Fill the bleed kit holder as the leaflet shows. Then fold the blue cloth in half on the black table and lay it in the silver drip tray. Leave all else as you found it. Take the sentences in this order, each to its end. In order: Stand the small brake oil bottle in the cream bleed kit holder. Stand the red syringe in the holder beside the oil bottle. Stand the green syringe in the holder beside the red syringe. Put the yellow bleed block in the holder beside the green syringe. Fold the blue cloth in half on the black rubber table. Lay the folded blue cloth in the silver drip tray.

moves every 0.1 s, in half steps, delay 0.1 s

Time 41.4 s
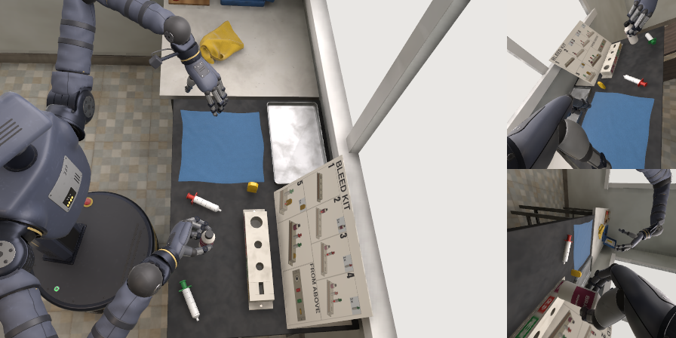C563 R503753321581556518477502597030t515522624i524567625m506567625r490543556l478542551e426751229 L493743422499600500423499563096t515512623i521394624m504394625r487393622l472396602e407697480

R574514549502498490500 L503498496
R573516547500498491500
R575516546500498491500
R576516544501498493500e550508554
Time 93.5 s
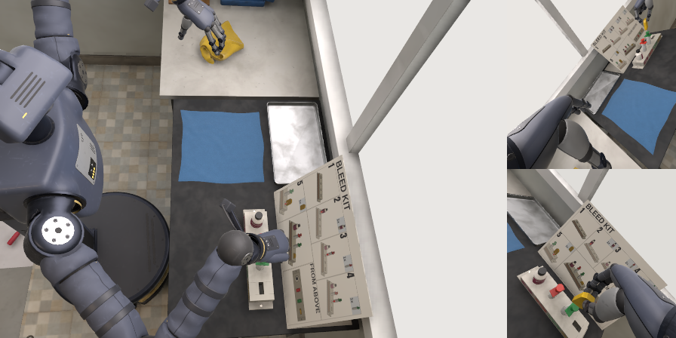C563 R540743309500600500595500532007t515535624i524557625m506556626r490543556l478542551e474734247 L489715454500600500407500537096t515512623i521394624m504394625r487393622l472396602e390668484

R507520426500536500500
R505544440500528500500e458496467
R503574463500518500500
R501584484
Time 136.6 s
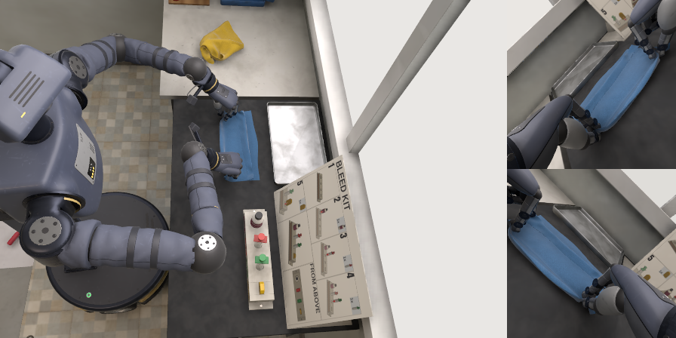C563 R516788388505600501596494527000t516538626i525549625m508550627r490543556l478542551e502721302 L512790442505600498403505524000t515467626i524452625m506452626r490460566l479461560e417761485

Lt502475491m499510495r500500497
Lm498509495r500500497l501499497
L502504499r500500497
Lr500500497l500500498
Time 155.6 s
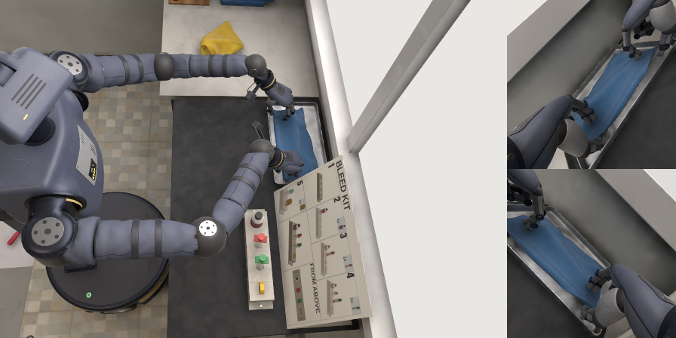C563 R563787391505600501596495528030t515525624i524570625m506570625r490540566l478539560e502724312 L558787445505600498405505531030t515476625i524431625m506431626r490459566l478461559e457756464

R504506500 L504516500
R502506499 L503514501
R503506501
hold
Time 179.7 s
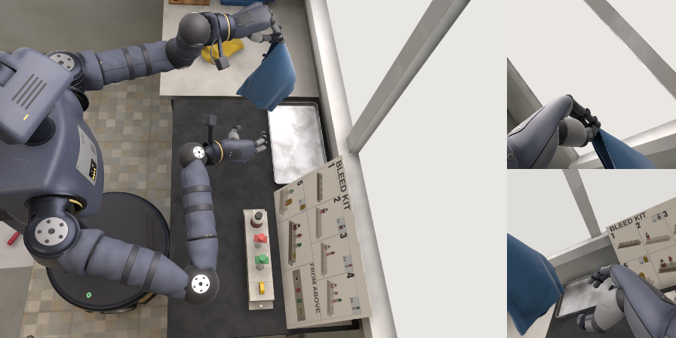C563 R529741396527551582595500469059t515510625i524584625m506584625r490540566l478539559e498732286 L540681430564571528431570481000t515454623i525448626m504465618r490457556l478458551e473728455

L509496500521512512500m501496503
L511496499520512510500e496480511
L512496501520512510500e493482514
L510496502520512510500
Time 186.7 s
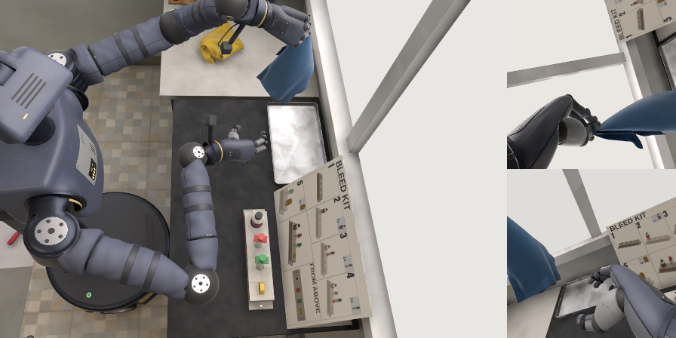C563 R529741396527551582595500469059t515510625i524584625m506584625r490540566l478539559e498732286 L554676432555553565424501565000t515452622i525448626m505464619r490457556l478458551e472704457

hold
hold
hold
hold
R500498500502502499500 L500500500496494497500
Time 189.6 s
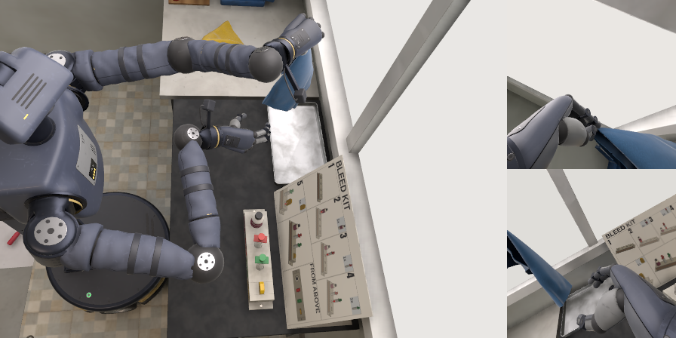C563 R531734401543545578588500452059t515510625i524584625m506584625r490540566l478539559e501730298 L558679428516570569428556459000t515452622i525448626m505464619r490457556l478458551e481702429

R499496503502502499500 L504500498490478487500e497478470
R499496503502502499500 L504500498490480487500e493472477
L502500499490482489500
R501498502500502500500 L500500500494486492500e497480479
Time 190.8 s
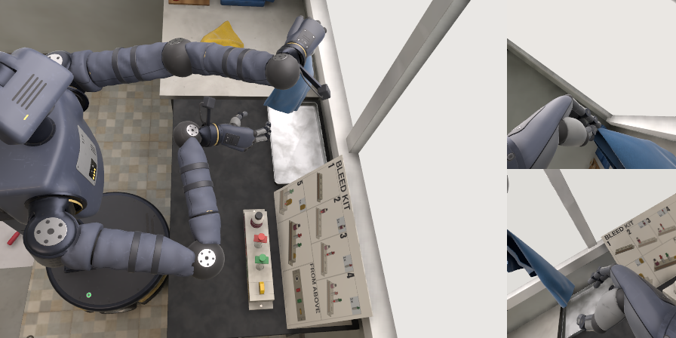C563 R532733401545544578586500450059t515510625i524584625m506584625r490540566l478539559e501730301 L559679428510576564448559438000t515452622i525449626m505464619r490457556l478458551e480693419

hold
hold
hold
hold
hold
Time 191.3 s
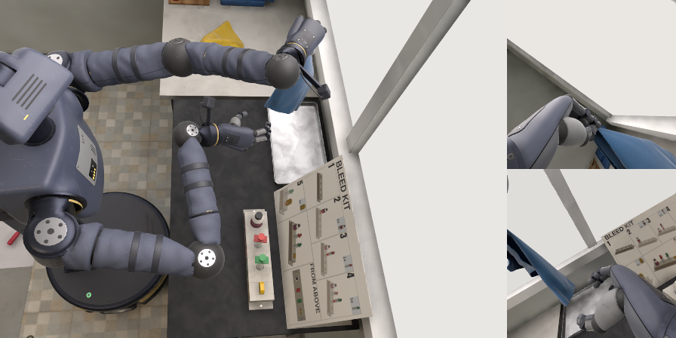C563 R532733401545544578586500450059t515510625i524584625m506584625r490540566l478539559e501730300 L559679428510576564448559438000t515452622i525449626m505464619r490457556l478458551e480693419

hold
hold
hold
Le497490504
Le494478510
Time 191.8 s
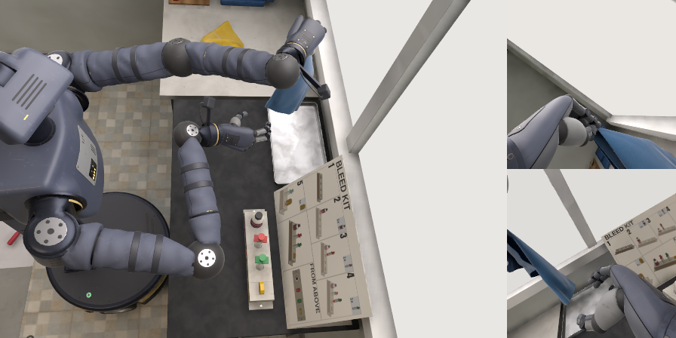C563 R532733401545544578586500450059t515510625i524584625m506584625r490540566l478539559e501730300 L559679428510576564448559438000t515452622i525449626m505464619r490457556l478458551e479692419

Le491472509
Le490470507
Le489470505
Le490472502
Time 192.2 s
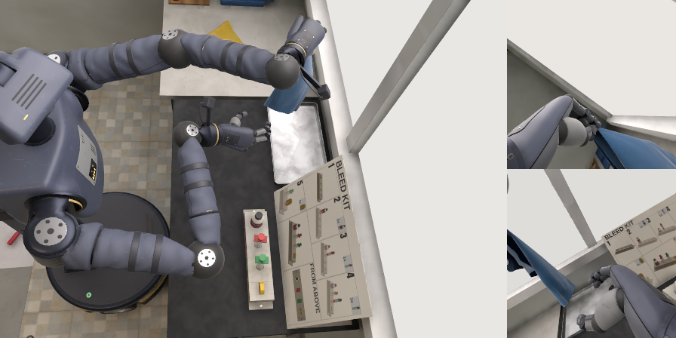C563 R532733401545544578586500450059t515510625i524584625m506584625r490540566l478539559e501730300 L559679428510576564448559439000t515452622i525449626m505464619r490457556l478458551e478688421

Le488472499
Le488470497
Le487470495
Le487472495
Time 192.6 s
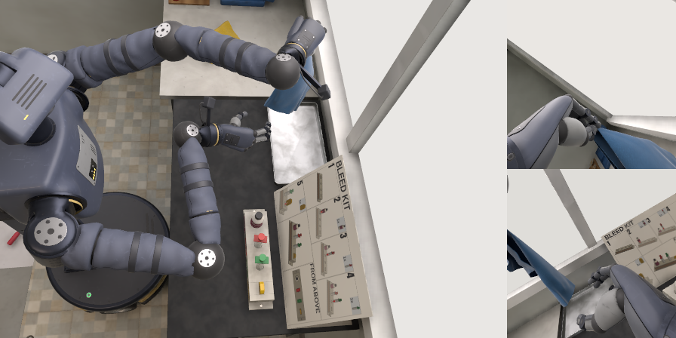C563 R532733401545544578586500450059t515510625i524584625m506584625r490540566l478539559e501730300 L559679428510576564448559438000t515452622i525449626m505464619r490457556l478458551e475682421

Le487472491
hold
hold
hold
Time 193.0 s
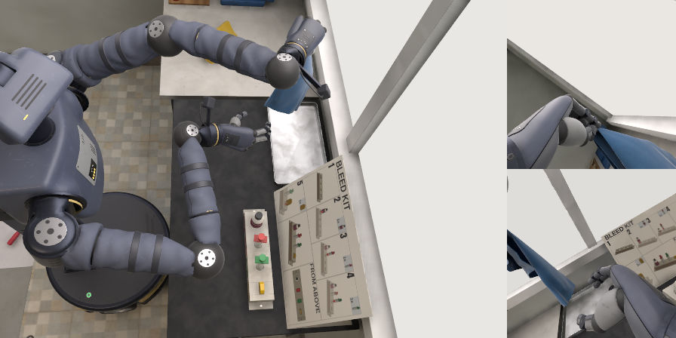C563 R532733401545544578586500450059t515510625i524584625m506584625r490540566l478539559e501730300 L559679428510576564448559438000t515452622i525449626m505464619r490457556l478458551e472676420

hold
hold
hold
hold
R500500509502506495500t500505500i500496500m500495500
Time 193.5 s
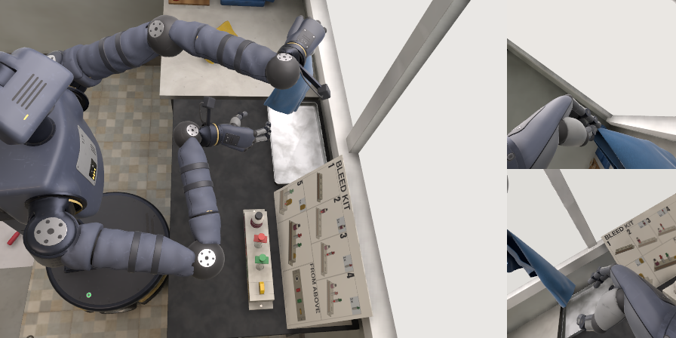C563 R532733401545544578586500450059t515510625i524584625m506584625r490540566l478539559e501730300 L559679428510576564448559438000t515452622i525449626m505464619r490457556l478458551e472676420

R501500517503512492500t500506500i500497500m500498500
R500502524504516489500t500504500i500497500m500497500
R502502528503518488500t500504499i500498500m500498499
R500502529505520487500t500510499i499494500m500494499r500500498l501500498
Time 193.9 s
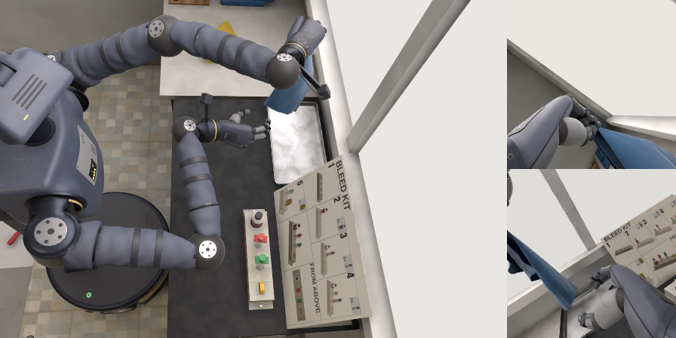C563 R532733404553540574582497443052t515514625i524581625m506581625r490540566l478539559e501731307 L559679428510576564448559438000t515452622i525449626m505464619r490457556l478458551e472676420

R500502529505520487500t500503500i500498500m500498500r499500500l501500500e488526563
R501502530505520487500t499497500i500501500m500501500r500500501e483536566
R503502530505520487500m500502501r500500501e480536560
R501502526505518487500i500501500
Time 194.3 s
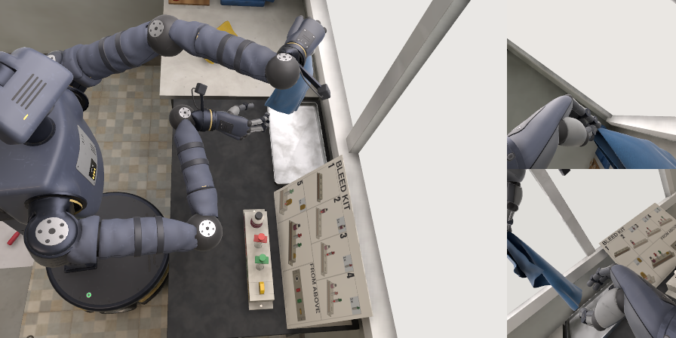C563 R533733410568532566572491431044t515519624i524578625m506578625r490540566l479539559e499736320 L559679428510576564448559438000t515452622i525449626m505464619r490457556l478458551e472676420

R501502521504516489500t500498500
R501500515503512492500
R499500512502508495500
R499500507500504496500
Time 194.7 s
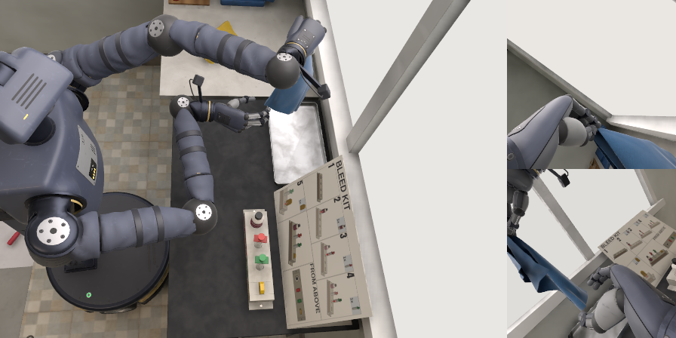C563 R534733415577524558562487423050t515514624i524579625m506579625r490540566l479539559e496739330 L559679428510576564448559438000t515452622i525449626m505464619r490457556l478458551e472676420

R501500502501502497500
hold
hold
R511500504t500497500i500503500m500503500
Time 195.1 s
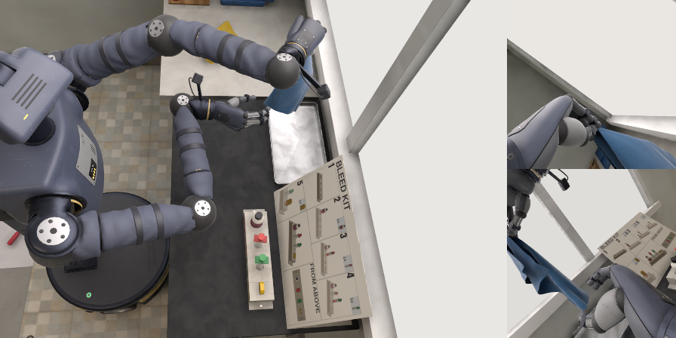C563 R534733416579522557560486421050t515514624i524579625m506579625r490540566l479539559e495739332 L559679428510576564448559438000t515452622i525449626m505464619r490457556l478458551e472676420

R523500507
R530502508
R529502506
R529502506
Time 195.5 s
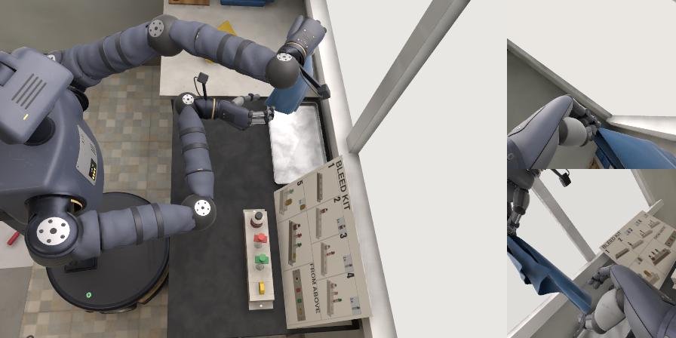C563 R539733417579522557560486421055t515512624i524582625m506582625r490540566l479539559e495739333 L559679428510576564448559438000t515452622i525449626m505464619r490457556l478458551e472676420

R528502507e502490504
R525500506
R521500503
R514502502
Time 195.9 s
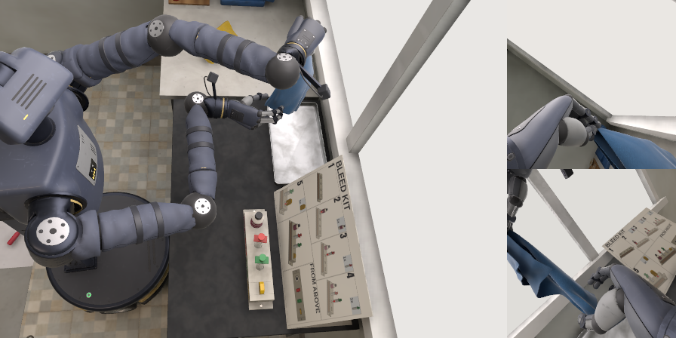C563 R545734418579522557560486421055t515512624i524582625m506582625r490540566l479539559e495737333 L559679428510576564448559438000t515452622i525449626m505464619r490457556l478458551e472676420

hold
hold
R500500500
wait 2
R503498501t500505500i500496500m500496500
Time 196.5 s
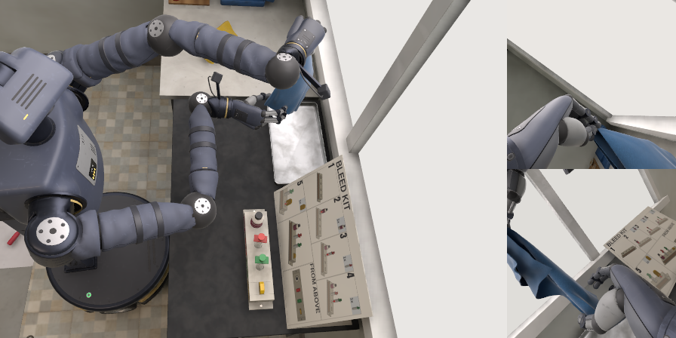C563 R547734419579522557560486421055t515512624i524582625m506582625r490540566l479539559e495737333 L559679428510576564448559438000t515452622i525449626m505464619r490457556l478458551e472676420

Rt500506500i500495500m500495500
R503500501i500495500m500495500
R504500500t500504500i500495500m500495500
Rt500504500i500495500m500495500
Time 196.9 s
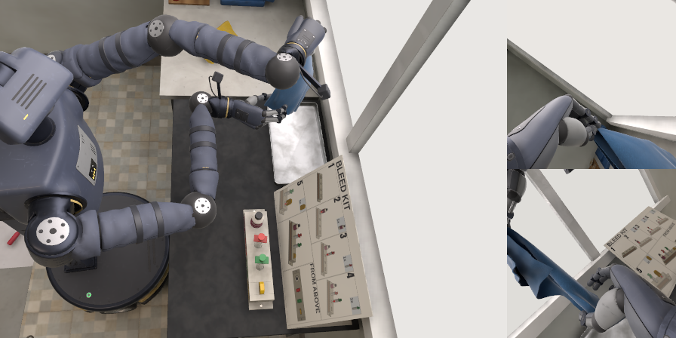C563 R548734419579522557560486421045t515517624i524577625m506577625r490540566l479539559e495737333 L559679428510576564448559438000t515452622i525449626m505464619r490457556l478458551e472676420

Ri500495500m500495500
R502500499t500503500i500496500m500495500
Rt500503500i500496500m500495500
R500500500t500504500i500496500m500495500
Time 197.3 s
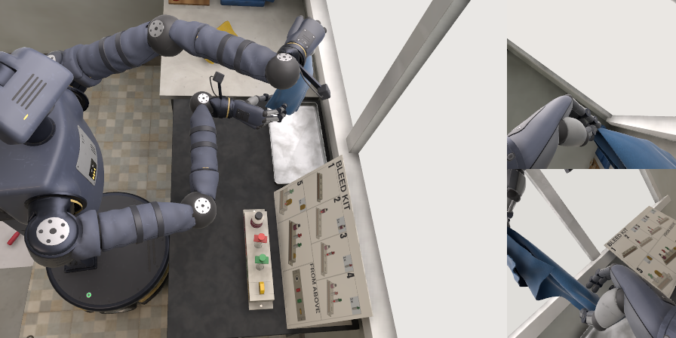C563 R548734419579522557560486421035t515520624i524571625m506571625r490540566l479539559e495737333 L559679428510576564448559438000t515452622i525449626m505464619r490457556l478458551e472676420

Ri500496500m500495500
Rt500504500i500496500m500495500
Rt500504500i500496500m500495500
Rt500504500i500496500m500495500
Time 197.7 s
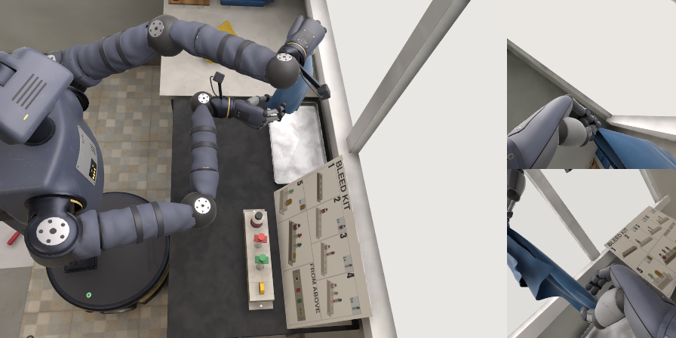C563 R548734419579522557560486421027t515524624i524567625m506565625r490540566l479539559e495737333 L559679428510576564448559438000t515452622i525449626m505464619r490457556l478458551e472676420

Rt500504500i500496500m500495500
Rt500504500i500496500m500495500
Rt500504500i500496500m500495500
Rt500504500i500495500m500494500
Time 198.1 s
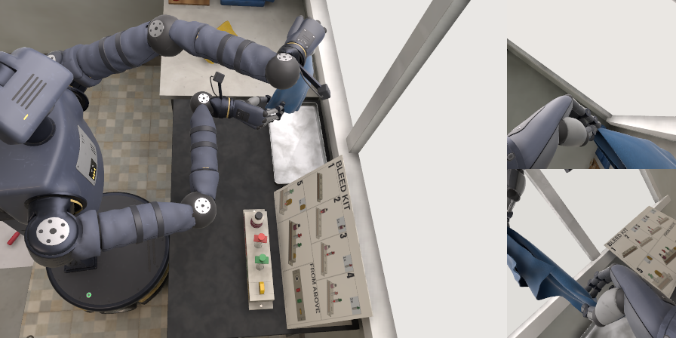C563 R548734419579522557560486421017t515529624i524562625m506559626r490540566l479539559e495737333 L559679428510576564448559438000t515452622i525449626m505464619r490457556l478458551e472676420

Rt500504500i500495500m500494500
Rt500504500i500495500m500494500
Rt500504500i500495500m500494500
Rt500504500i500495500m500494499
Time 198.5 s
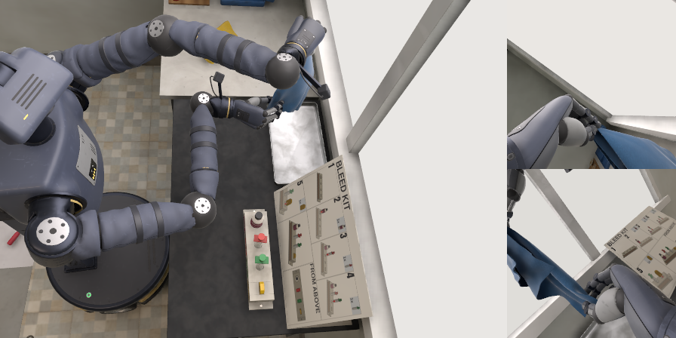C563 R548734419579522557560486421005t515534624i524556625m506551626r490540566l479539559e495737334 L559679428510576564448559438000t515452622i525449626m505464619r490457556l478458551e472676420

Rt500505500i500495500
Rt500505500i500494499
Rt500506500i500494499
Rt500504499i499498499
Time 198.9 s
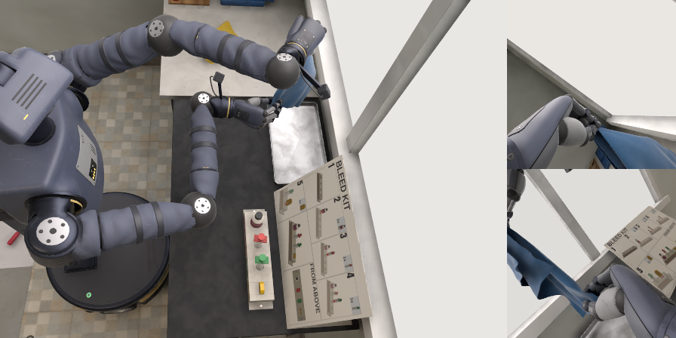C563 R548734419579522557560486421000t515535625i525551626m507549626r490540566l479539559e495737334 L559679428510576564448559438000t515452622i525449626m505464619r490457556l478458551e472676420

Rt501512496i498495498m499493496r500500499l500500499
Rt502520492i497491496m498489494r500500497l500500497
Rt502524491i496489496m498487493
Rr500500497
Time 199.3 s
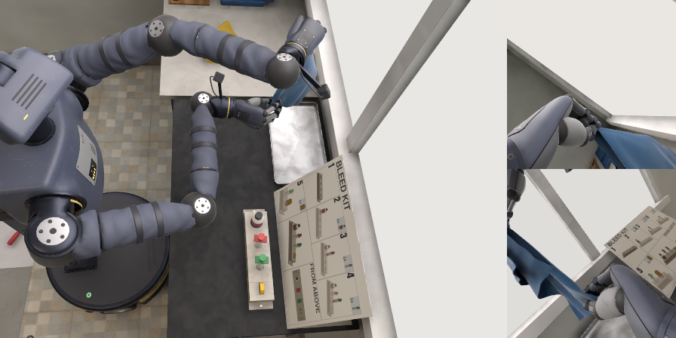C563 R548734419579522557560486421000t515536625i524550625m505549626r490540565l479539558e495737333 L559679428510576564448559438000t515452622i525449626m505464619r490457556l478458551e472676420

Rr500500497l501501498
Ri498489495l501501498
Rr500500497l501501498
Rr500500497l500500498
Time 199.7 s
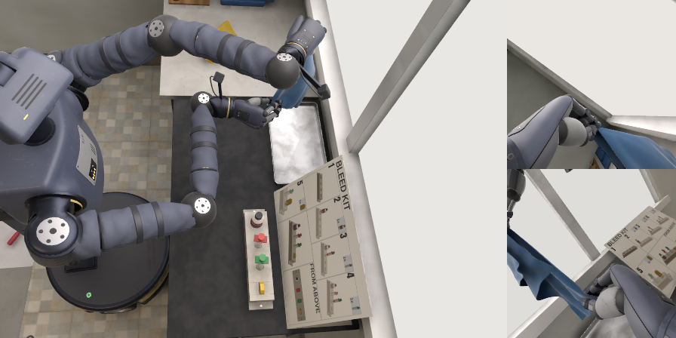C563 R548734419579522557560486421000t517537625i523550626m507548626r490540561l479540555e495737333 L559679428510576564448559438000t515452622i525449626m505464619r490457556l478458551e472676420

Rt500523491l500500498
Rr500501497l500500498
Ri495490496l500501498
hold
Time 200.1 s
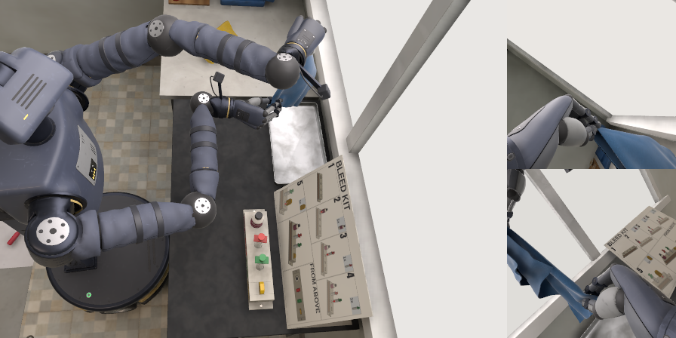C563 R548734419579522557560486421000t518537625i525550625m507549626r490540558l479540553e495737333 L559679428510576564448559438000t515452622i525449626m505464619r490457556l478458551e472676420

Rr499501499
Ri497488495l500501499
Rr500502499
hold
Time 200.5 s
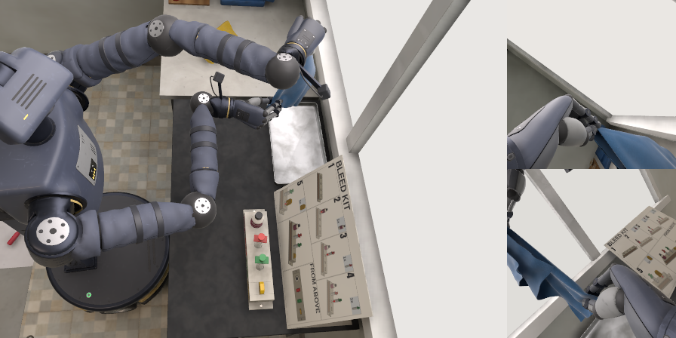C563 R548734419579522557560486421000t517537625i523550626m507548626r490541556l478542551e495737333 L559679428510576564448559438000t515452622i525449626m505464619r490457556l478458551e472676420

hold
hold
hold
hold
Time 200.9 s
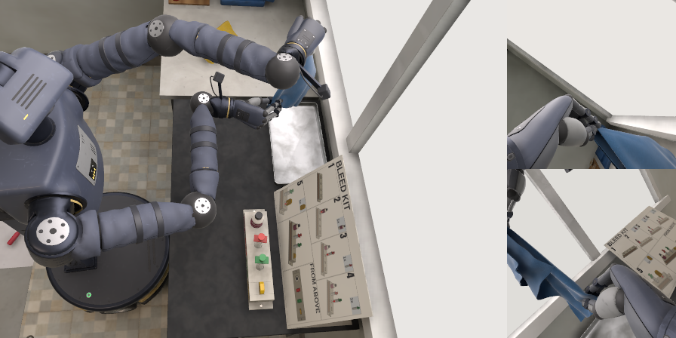C563 R548734419579522557560486421000t518537625i524550626m507549626r490543556l478542551e495737333 L559679428510576564448559438000t515452622i525449626m505464619r490457556l478458551e472676420

hold
hold
hold
hold
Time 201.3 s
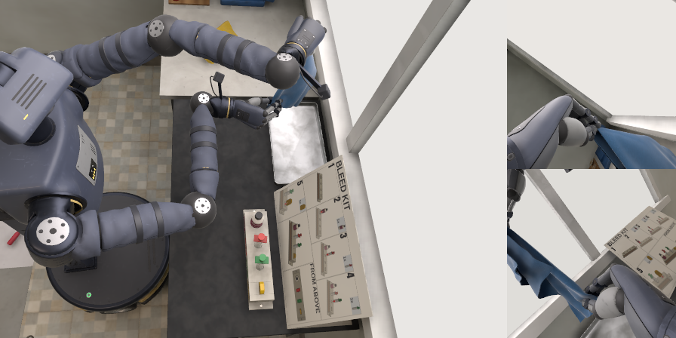C563 R548734419579522557560486421000t518537625i524550626m507549626r490543556l478542551e495737333 L559679428510576564448559438000t515452622i525449626m505464619r490457556l478458551e472676420

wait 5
R501502493494498501500 L498504505498508501500e491488524
R502504486486496502500 L496510511498516501500
R502504481480494500500 L493516519496520502500
R501506479480492500500 L494518520494524501500
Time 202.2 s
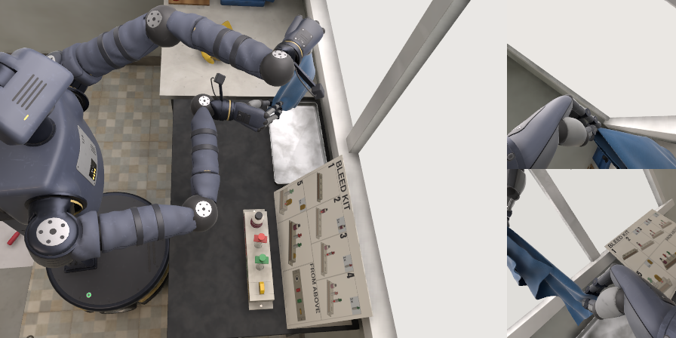C563 R549735417578527557562482424000t518537625i524550626m507549626r490543556l478542551e496737331 L559681429515577563443558442000t515452622i525449626m505464619r490457556l478458551e471675426

R503506479479490501500 L494522520494526501500
R503504479479492501500e512480470 L494520516496526502500
R502502486487496502500e508486479 L495512509498516501500
R500500496496498500500
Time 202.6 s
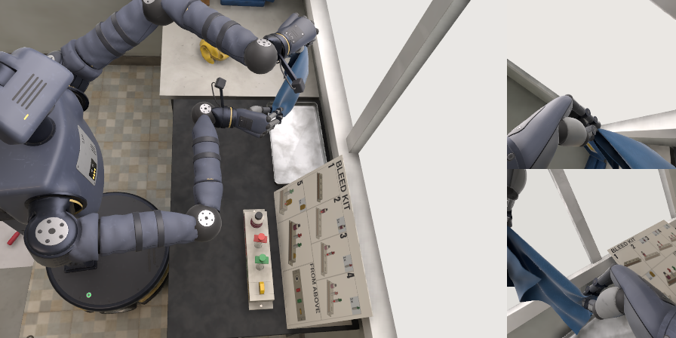C563 R549736412574537556567471432000t518537625i524550626m507548626r490543556l478542551e499734323 L558686433525579556432556453000t515452622i525449626m505464619r490457556l478458551e466674444

hold
hold
L500500500
hold
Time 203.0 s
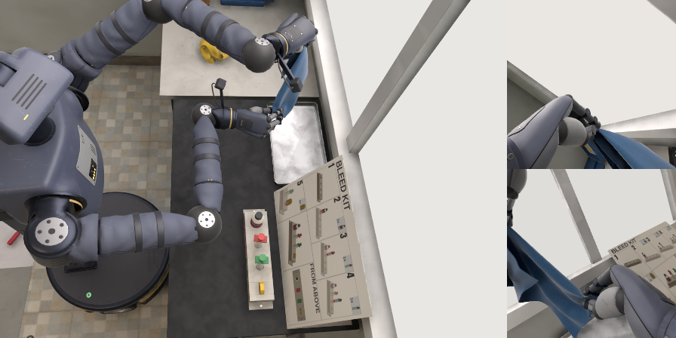C563 R549737412574537556567470432000t518537625i524550626m507548626r490543556l478542551e499734323 L558686433525579556432556452000t515452622i525449626m505464619r490457556l478458551e466674444

hold
hold
hold
hold
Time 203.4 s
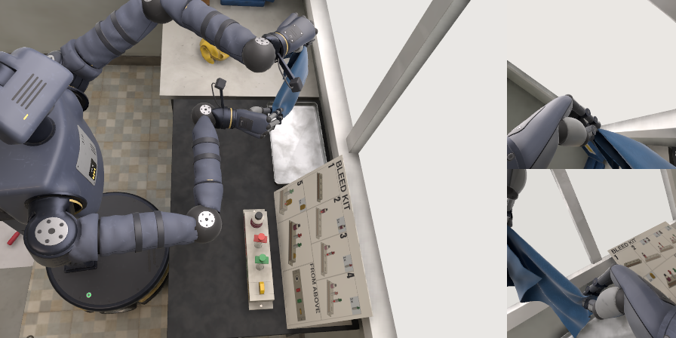C563 R549736412574537556567470432000t518537625i524550626m507548626r490543556l478542551e499734323 L558686433525579556432556452000t515452622i525449626m505464619r490457556l478458551e466674444

hold
hold
hold
hold
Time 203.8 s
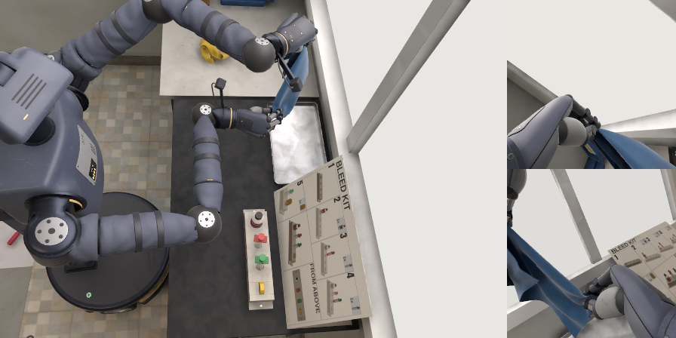C563 R549736412574537556567470432000t518537625i524550626m507548626r490543556l478542551e499734323 L558686433525579556432556452000t515452622i525449626m505464619r490457556l478458551e466674444

hold
hold
R501500493494498501500 L498506505498508501500
R502502486486494502500 L496516511498518501500
